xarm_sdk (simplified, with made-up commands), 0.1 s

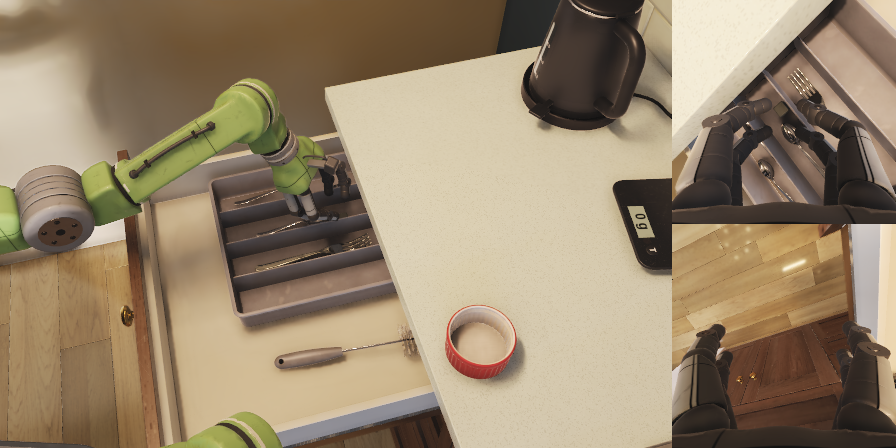R 625 -97 902, 0 0 -100, 0 100 0, 126, tips 18 -74 147, 18 74 147, -18 74 147, -18 -74 147. L 673 452 855, 45 6 -89, -38 -89 -26, 27, tips 18 21 147, 18 -21 147, -18 -22 147, -18 21 147. Camera 740 -302 1786, -5 60 -80, 100 5 -2
right.set_servo_cartesian([624.9, -96.7, 901.9, -179.9, -0.1, 180.0])
right.set_gripper_position(850)
right.move_thumb(18.4, -73.8, 146.7)
right.move_index(18.4, 73.6, 146.7)
right.move_middle(-18.4, 73.6, 146.7)
right.move_ring(-18.4, -73.6, 146.7)
left.set_servo_cartesian([672.6, 452.5, 854.8, -163.9, -22.4, -29.2])
left.set_gripper_position(181)
left.move_thumb(18.4, 21.4, 146.7)
left.move_index(18.4, -21.4, 146.5)
left.move_middle(-18.4, -21.6, 146.6)
left.move_ring(-18.4, 21.4, 146.5)

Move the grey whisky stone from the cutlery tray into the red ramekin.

right.set_servo_cartesian([625.1, -96.8, 901.8, -180.0, -0.1, 180.0])
left.set_servo_cartesian([667.7, 455.7, 853.6, -161.8, -16.9, -37.6])
left.set_gripper_position(183)
left.move_thumb(18.4, 21.6, 146.8)
left.move_index(18.4, -21.6, 147.1)
left.move_middle(-18.4, -21.7, 147.2)
left.move_ring(-18.4, 21.6, 147.1)
